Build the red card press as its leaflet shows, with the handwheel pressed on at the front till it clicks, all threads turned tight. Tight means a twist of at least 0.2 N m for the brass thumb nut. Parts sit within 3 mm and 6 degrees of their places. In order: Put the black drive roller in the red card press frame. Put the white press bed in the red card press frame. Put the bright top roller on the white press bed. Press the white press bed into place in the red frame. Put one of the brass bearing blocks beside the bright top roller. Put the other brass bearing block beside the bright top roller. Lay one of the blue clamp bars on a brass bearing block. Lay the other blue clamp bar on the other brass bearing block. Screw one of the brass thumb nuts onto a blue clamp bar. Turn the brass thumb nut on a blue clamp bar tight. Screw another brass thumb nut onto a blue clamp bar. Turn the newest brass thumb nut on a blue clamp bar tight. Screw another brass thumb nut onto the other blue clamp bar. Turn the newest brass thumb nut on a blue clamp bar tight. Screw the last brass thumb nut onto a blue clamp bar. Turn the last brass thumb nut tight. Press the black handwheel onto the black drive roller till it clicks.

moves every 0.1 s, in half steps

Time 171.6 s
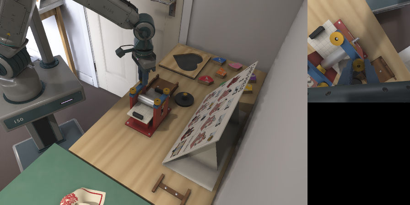C546 R497648426500600500464500593024e420549419

R500496497499614499500
R500496497497614500500
R500496497497614500500
R500496497499614499500
R500496497499614499500
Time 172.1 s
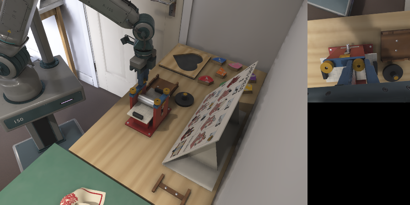C546 R497648425500600501561499579024e420548425

R499496499497614500500
R499496499497614500500
R499496499497614500500
R499496499499614499500
R499496499499614499500
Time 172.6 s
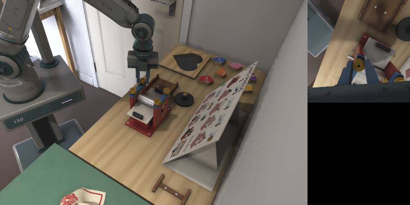C546 R497648425500600501599500489024e420548431

R499496499497614500500
R499496499497614500500
R499496499499614499500e500502533
R499496499499614499500
R499496499499614499500
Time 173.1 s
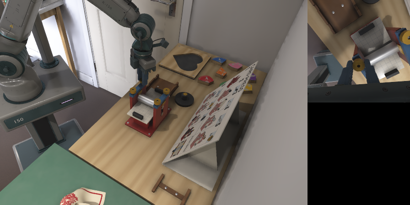C546 R497648425500600501543501410024e420549439

R500496500497614500500
R500494500497606500500e503508541
R500494500499568499500
R500494500499528499500
hold
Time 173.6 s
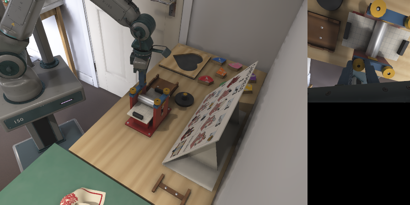C546 R497648425500600501483501402024e421550445

hold
R500494497499500499510
hold
hold
R499502501
